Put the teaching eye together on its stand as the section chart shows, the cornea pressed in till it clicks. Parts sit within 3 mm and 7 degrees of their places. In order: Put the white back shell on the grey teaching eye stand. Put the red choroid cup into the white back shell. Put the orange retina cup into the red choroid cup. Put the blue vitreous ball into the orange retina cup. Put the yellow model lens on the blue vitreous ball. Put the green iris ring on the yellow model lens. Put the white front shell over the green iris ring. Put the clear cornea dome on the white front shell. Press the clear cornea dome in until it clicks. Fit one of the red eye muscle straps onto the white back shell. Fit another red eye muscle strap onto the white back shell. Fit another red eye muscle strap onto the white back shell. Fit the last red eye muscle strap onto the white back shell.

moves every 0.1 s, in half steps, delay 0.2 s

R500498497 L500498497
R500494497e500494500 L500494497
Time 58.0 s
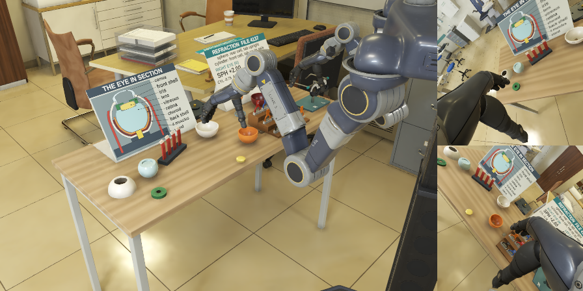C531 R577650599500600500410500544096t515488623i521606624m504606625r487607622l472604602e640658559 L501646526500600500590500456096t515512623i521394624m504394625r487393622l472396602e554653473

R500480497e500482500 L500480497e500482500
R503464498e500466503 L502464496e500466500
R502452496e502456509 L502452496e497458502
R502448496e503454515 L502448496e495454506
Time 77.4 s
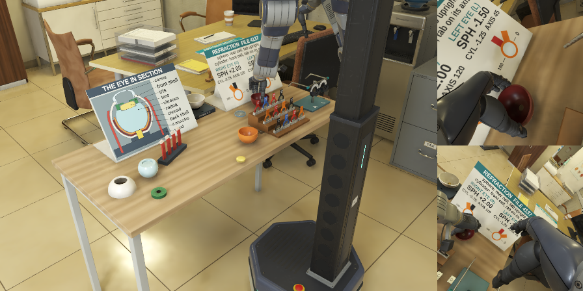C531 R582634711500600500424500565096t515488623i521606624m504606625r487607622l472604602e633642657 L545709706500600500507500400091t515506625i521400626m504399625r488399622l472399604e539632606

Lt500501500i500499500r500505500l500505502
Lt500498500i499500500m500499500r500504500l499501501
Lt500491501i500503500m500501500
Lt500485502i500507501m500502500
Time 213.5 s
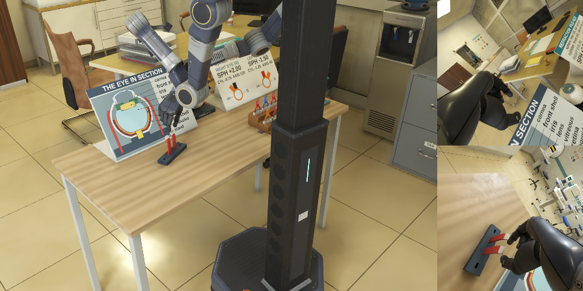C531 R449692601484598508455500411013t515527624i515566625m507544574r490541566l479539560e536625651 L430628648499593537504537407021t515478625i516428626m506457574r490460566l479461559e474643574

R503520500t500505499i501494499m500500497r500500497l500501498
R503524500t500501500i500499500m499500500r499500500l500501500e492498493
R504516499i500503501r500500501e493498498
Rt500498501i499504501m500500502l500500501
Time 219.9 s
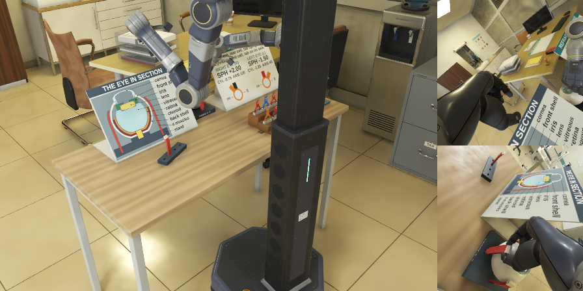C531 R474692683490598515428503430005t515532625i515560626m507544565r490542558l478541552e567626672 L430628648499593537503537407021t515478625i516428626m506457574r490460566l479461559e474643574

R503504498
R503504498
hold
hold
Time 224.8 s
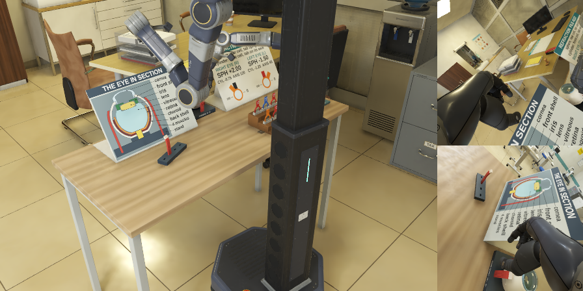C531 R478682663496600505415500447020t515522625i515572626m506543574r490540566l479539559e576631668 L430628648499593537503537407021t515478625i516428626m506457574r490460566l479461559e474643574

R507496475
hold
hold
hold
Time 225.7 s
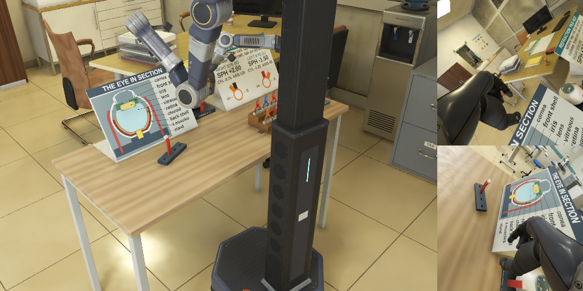C531 R480680654500600500411500454020t515522625i515572626m506543574r490540566l479539559e578634664 L429628647499593537504537407021t515478625i516428626m506457574r490460566l479461559e474644573

B501500545
B500500554
B500500562
B501500569
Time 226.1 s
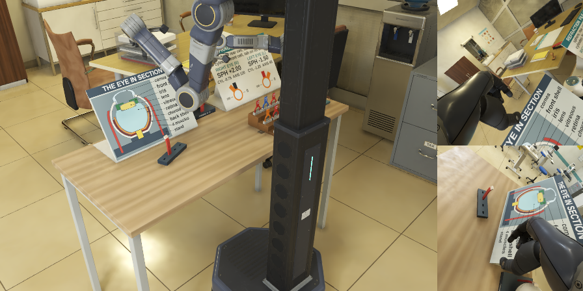C531 R472680647500600500416500446020t515522625i515572626m506543574r490540566l479539559e570634667 L423628636495593537513537408021t515478625i516428626m506457574r490460566l479461559e474644567

B501500573
B501500575
B501500576
B501500575
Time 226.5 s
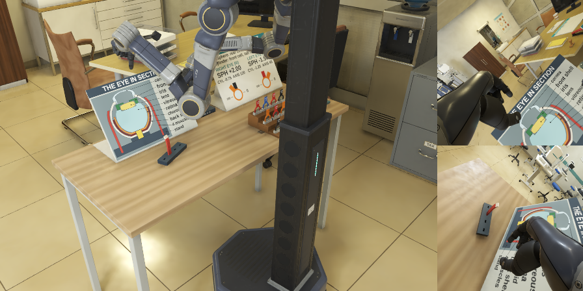C531 R458680627500600500431500428020t515522625i515572626m506543574r490540566l479539559e545634670 L412628605486593535534537414021t515478625i516428626m506457574r490460566l479461559e479644548

B500500571
B500500565
B500500557
B501500548
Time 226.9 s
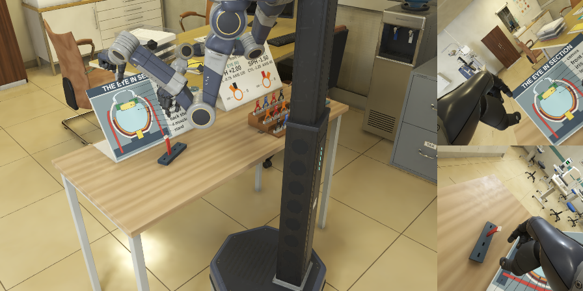C531 R449680609500600500447500415020t515522625i515572626m506543574r490540566l479539559e529634668 L409628578480593532551537422021t515478625i516428626m506457574r490460566l479461559e485644537

B501500539
B500500528
B500500516
hold
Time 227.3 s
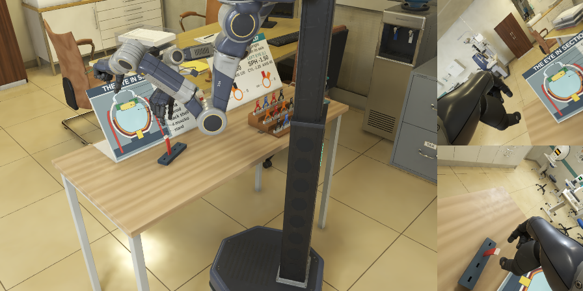C531 R445680593500600500461500408020t515522625i515572626m506543574r490540566l479539559e515634665 L410628557475593528562538431021t515478625i516428626m506457574r490460566l479461559e491644528

hold
hold
hold
hold
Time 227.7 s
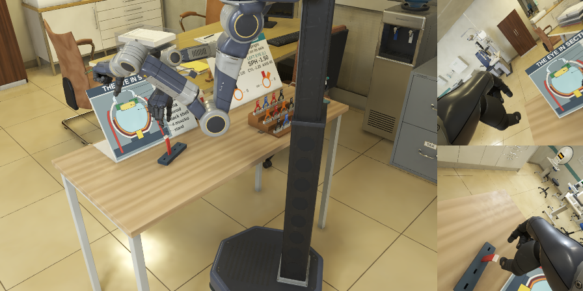C531 R445680591499600500463500407020t515522625i515572626m506543574r490540566l479539559e512634664 L411628553474593527564537433021t515478625i516428626m506457574r490460566l479461559e493644527

hold
R504508499510500507500t500502499i500497499
R506516501521498515500t500507499i500492499m500500498r500500499l500500499
R506518501523498518500t500503500i500496500m500501500r500500501l500499500
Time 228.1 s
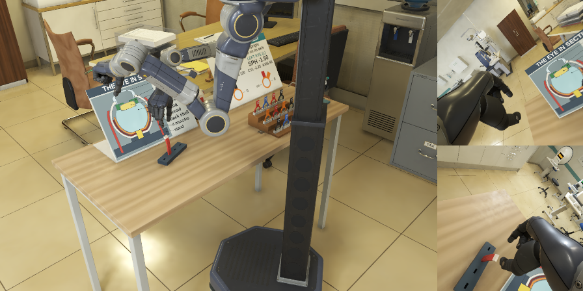C531 R445680591499600501463501407020t515522625i515572626m506543574r490540566l479539559e512634664 L411628553474593527564537433021t515478625i516428626m506457574r490460566l479461559e493644527

R506518501523498518500t500502500i500497500r500501500
R507518500524498519500t500499500i500501500m500500501r500500501
R506520498523498518500
R503526498514500512500
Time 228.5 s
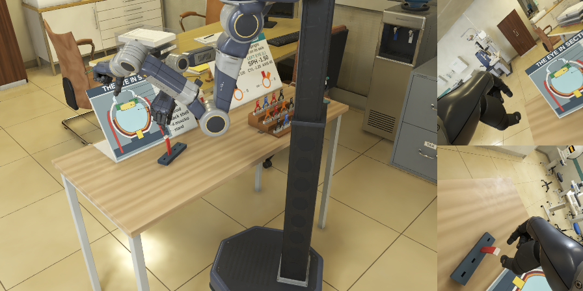C531 R445684592486597519464512408014t515527624i515567625m506544574r490540566l479539559e513635662 L411628553474593527564537433021t515478625i516428626m506457574r490460566l479461559e493644527

R503530500508500507500
R504518502
hold
R501500502
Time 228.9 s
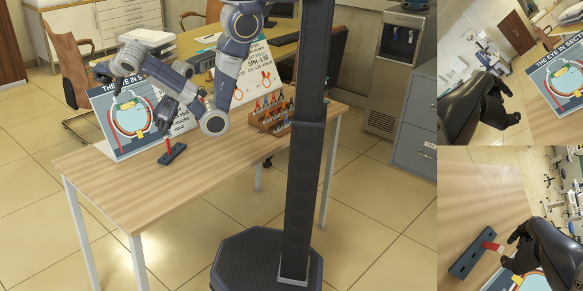C531 R445690592478593528463518409014t515526624i516567625m506543574r490540566l479539560e515637660 L411628553474593527564537433021t515478625i516428626m506457574r490460566l479461559e493644527

hold
R501502502
R498514504500498500500
R495528506500496500500
R495532504
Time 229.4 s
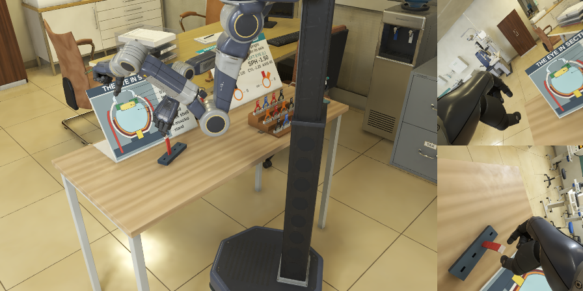C531 R445691592478593528463518409014t515526624i516567625m506543574r490540566l479539560e515637660 L411628553474593527564537433021t515478625i516428626m506457574r490460566l479461559e493644527

R500528500
R504514499
hold
R503500500
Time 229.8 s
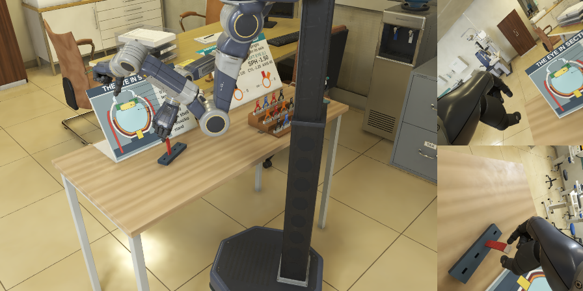C531 R444698592478593528465519408014t515526624i516567625m506543574r490540566l479539560e515637659 L411628553474593527564537433021t515478625i516428626m506457574r490460566l479461559e493644527

hold
R503498500500498500500
R500498500
R500500500
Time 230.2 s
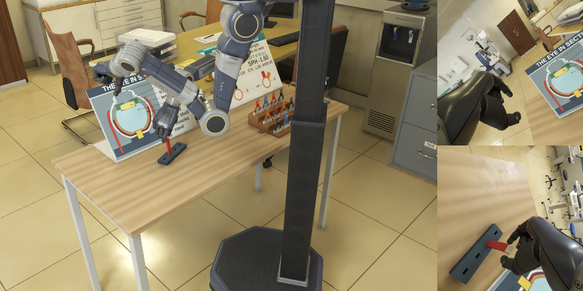C531 R444698592477593527465518408014t515526624i516567625m506543574r490540566l479539560e515637659 L411628553474593527564537433021t515478625i516428626m506457574r490460566l479461559e493644527

R500500500
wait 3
Rt500504500i499496500
hold
Ri500495500
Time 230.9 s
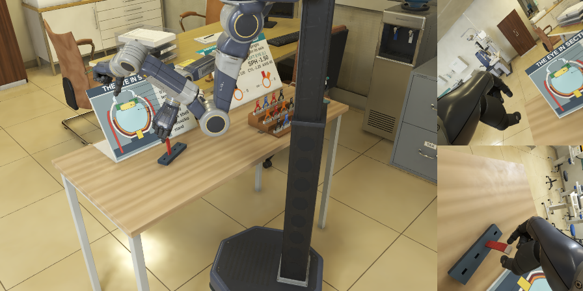C531 R444698592477593527465518408014t515526624i516567625m506543574r490540566l479539560e514637659 L411628553474593527564537433021t515478625i516428626m506457574r490460566l479461559e493644527

Rt500503500i501495500
Ri501495500
Rt500499501i500499500
R503500500t500503499i500496498m500500499r500500499l500501499
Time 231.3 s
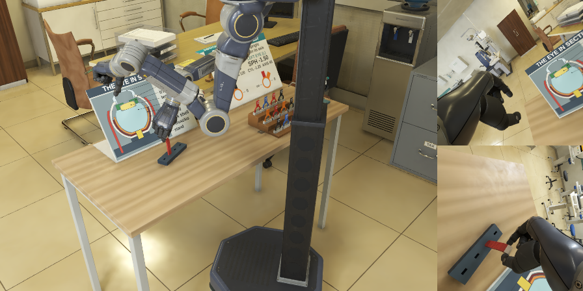C531 R443698592477593527465518408008t515530624i516562626m506543574r490540566l479539560e514637659 L411628553474593527564537433021t515478625i516428626m506457574r490460566l479461559e493644527

Rt501507498i501493498m500500497r500500497l501500497
R503496500i501494498l501501497
R503490500t501507498i501494498m500500497r500500497
R501484502m500500497r500500497l500500498
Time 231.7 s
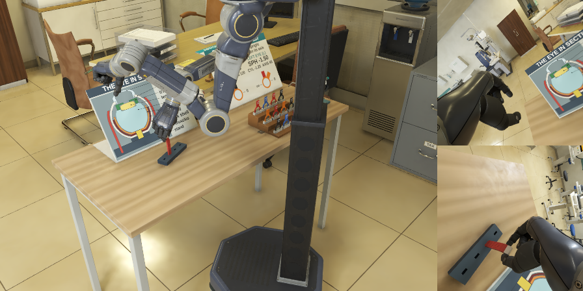C531 R444698592477593527465518408007t515530624i516561625m506544573r490540565l479539558e514637659 L411628553474593527564537433021t515478625i516428626m506457574r490460566l479461559e493644527

R501478502t500505499i501495499m500500497r500500497l500500498
R503474500t499503500i500497500m500500497l500501498
R503470500r500501499e490492507
R502476499t500501500i500498500e490492507
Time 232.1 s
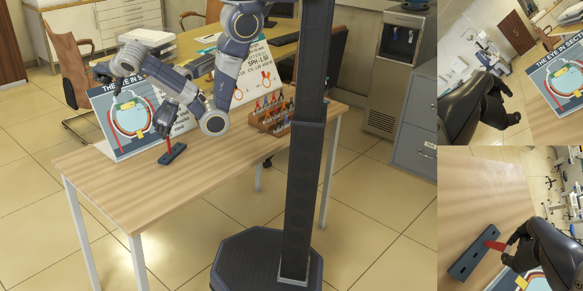C531 R443695592477593527465518408006t516531624i516561625m506544569r490540561l479539555e514637660 L411628553474593527564537433021t515478625i516428626m506457574r490460566l479461559e493644527

Rt500502499i500497499e495496504
R503498500t500503501i500497501m500500507r500500506l500499506
Rt500502501i500498501
Rt500502501i500497501l500499504
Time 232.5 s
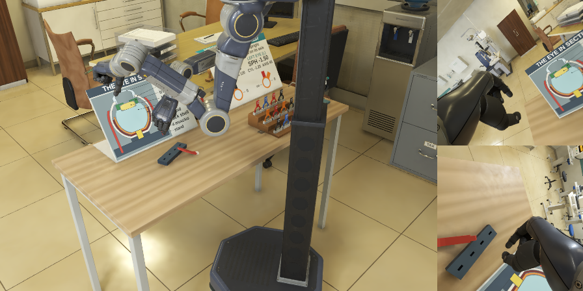C531 R444690592477593527465518408000t515535623i516556625m506544567r490541561l479540554e513636661 L411628553474593527564537433021t515478625i516428626m506457574r490460566l479461559e493643527

Rt500505500i501495500
Rt500499500i500499500
Rt500490500i499513500
Rt500488500i498517500
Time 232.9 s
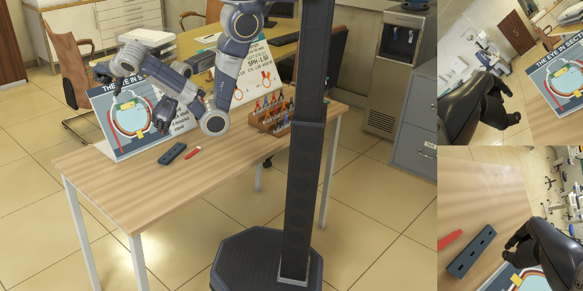C531 R444690592477593527465518408000t515538625i516553626m506544574r490541566l479539560e513636661 L411628553474593527564537433021t515478625i516428626m506457574r490460566l479461559e493643527

Ri499512499
hold
hold
hold
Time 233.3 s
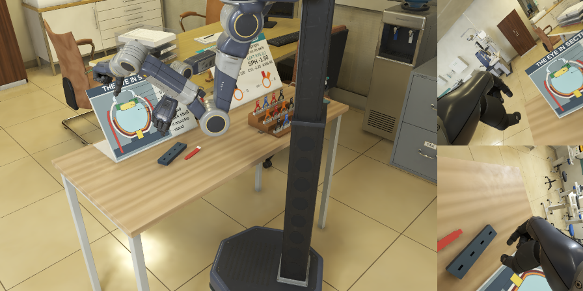C531 R444690592477593527465518408013t515527625i515567625m506544574r490541566l479539560e513636661 L411628553474593527564537433021t515478625i516428626m506457574r490460566l479461559e493643527

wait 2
R503468515490510497500
R504434532482520493500
R504420539478524491500
R505418541477524489500
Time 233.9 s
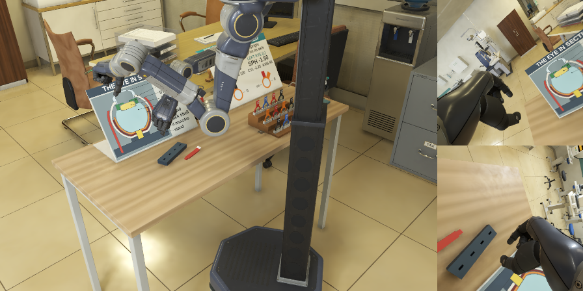C531 R444688593479594525463516409014t515526625i515567625m506544574r490541566l479539560e515636662 L411628553474593527564537433021t515478625i516428626m506457574r490460566l479461559e493643527

R505418541478526487500
R504418539479526485500
R504420539481524487500e497486522
R504428536483522487500
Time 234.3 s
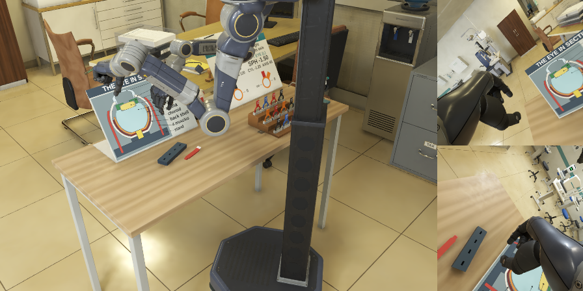C531 R445668603492599510445504417014t515526625i515567625m506544574r490541566l479539560e521636666 L411628553474593527564537433021t515478625i516428626m506457574r490460566l479461559e493643527

R504456522488512491500
hold
hold
R502500499
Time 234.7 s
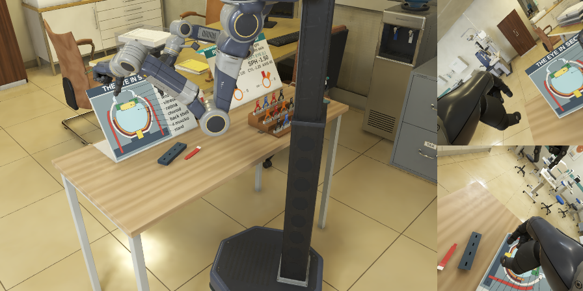C531 R445656608499600500435499424014t515526625i515567625m506544574r490541566l479539560e520634669 L411628553474593527564537433021t515478625i516428626m506457574r490460566l479461559e493643527

B499499500
B495495500
B486486500
B477476500
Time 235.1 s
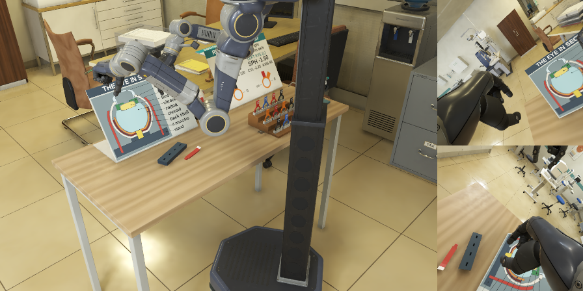C531 R446656608500600500435500424014t515526625i515567625m506544574r490541566l479539560e521634670 L411628553475593527564537433021t515478625i516428626m506457574r490460566l479461559e494643527

B468467500
B462461500
B459458500
B459458500
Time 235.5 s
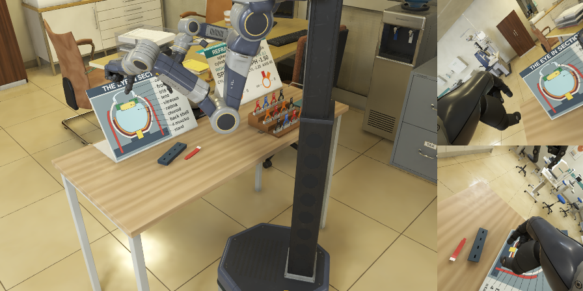C531 R459656617500600500435500424014t515526625i515567625m506544574r490541566l479539560e538634680 L425628561475593527564537433021t515478625i516428626m506457574r490460566l479461559e510644537

B462460500
B466465500
B473472500
B481481500
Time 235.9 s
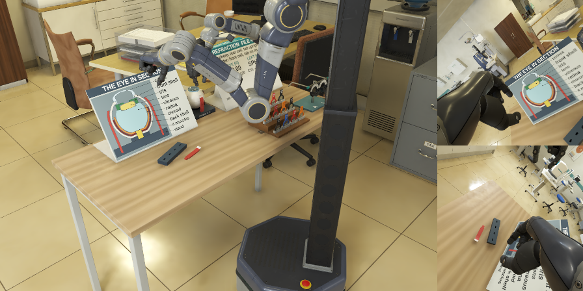C531 R482656631499600500435499424014t515526625i515567625m506544574r490541566l479539560e558634692 L447628575474593527564537433021t515478625i516428626m506457574r490460566l479461559e531643550

B491491500
hold
hold
hold
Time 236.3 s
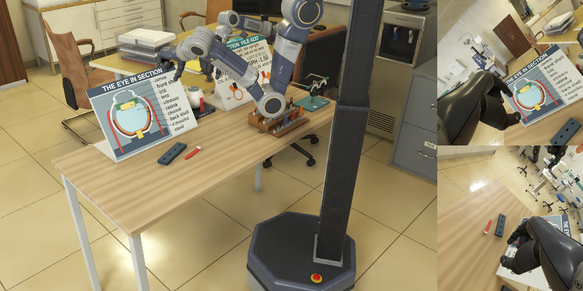C531 R491655636499600499435499424014t515526625i515567625m506544574r490541566l479539560e564634696 L456628581474593527564537433021t515478625i516428626m506457574r490460566l479461559e537643554

hold
hold
hold
hold
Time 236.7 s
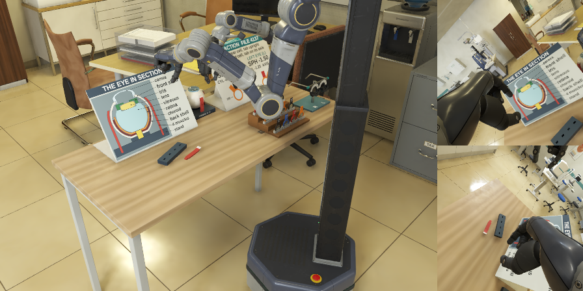C531 R489656635500600500435500424014t515526625i515567625m506544574r490541566l479539560e564634696 L454628580475593527564537433021t515478625i516428626m506457574r490460566l479461559e537643553

hold
hold
L510530510491496502500t500499499i500502499
L521562525482492503500
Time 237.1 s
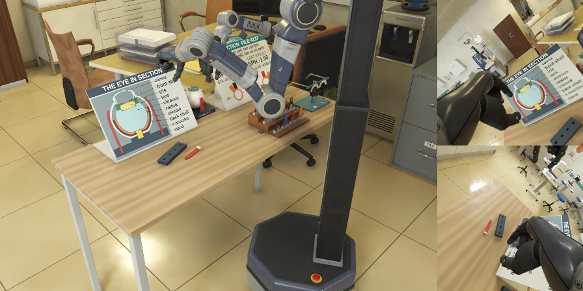C531 R490656635500600500435500424014t515526625i515567625m506544574r490541566l479539560e564634696 L455628580474593527564537433021t515478625i516428626m506457574r490460566l479461559e537643554

L528578534480490503500t500499500
L527584537477488502500
L526590535475488503500
L525592534474490505500
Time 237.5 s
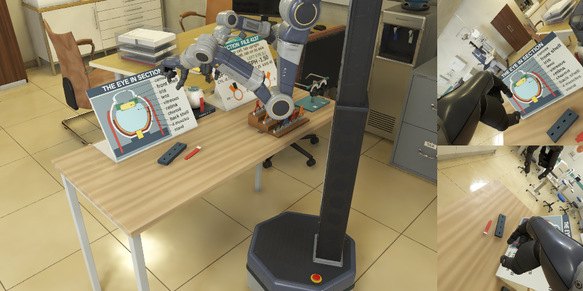C531 R490656635500600500435500424014t515526625i515567625m506544574r490541566l479539560e564634696 L458642585472595514568530433019t515477624i516430625m506457574r490460566l479461559e552646557

L525590534474490505500
L526590535476488505500
L526592535476488505500
L526592535475490506500
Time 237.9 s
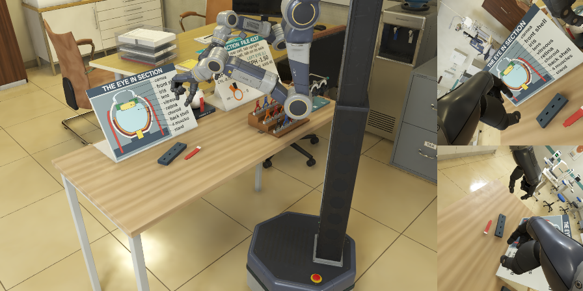C531 R490656635500600500435500424014t515526625i515567625m506544574r490541566l479539560e564634696 L463660591470595495572519433018t515477625i516430625m506457574r490460566l479461559e564646557

L525590534475490506500
L525590534475490506500
L524592532476490508500
L522590531478490507500
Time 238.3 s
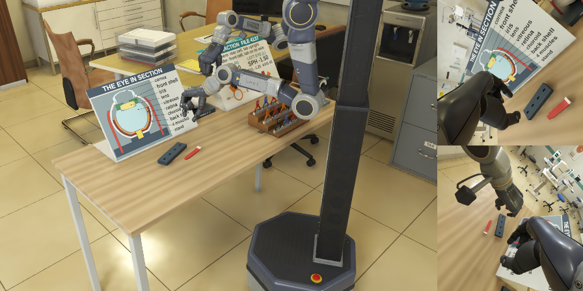C531 R490656635500600500435500424014t515526625i515567625m506544574r490541566l479539560e564634696 L468681598468591475577510437018t515477625i516430625m506457574r490460566l479461559e570646554

L520582527478490507500
L515574521480490507500
L511562515488494504500
L506548508494498502500
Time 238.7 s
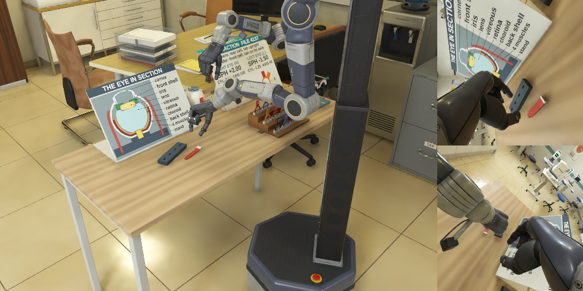C531 R490656635500600500435500424014t515526625i515567625m506544574r490541566l479539560e564634696 L473702605466582454582502442018t515477625i516430625m506457574r490460566l479461559e560647554

L504526502
hold
hold
L502518499498498501500
